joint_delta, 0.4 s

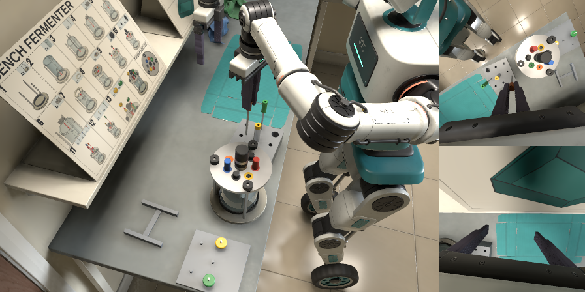R joints 103 37 -97 76 -80 94 -119, 550 -240 232, 0 0 -100, -39 -92 0, 128. L joints 111 26 -91 96 -70 95 34, 431 79 291, -1 -1 -100, 61 79 -1, 14. Torso joints 386. Base. Camera 501 791 973, 1 -63 -77, -100 -2 0

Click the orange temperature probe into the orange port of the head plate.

L500553533398478588126492 B500500500
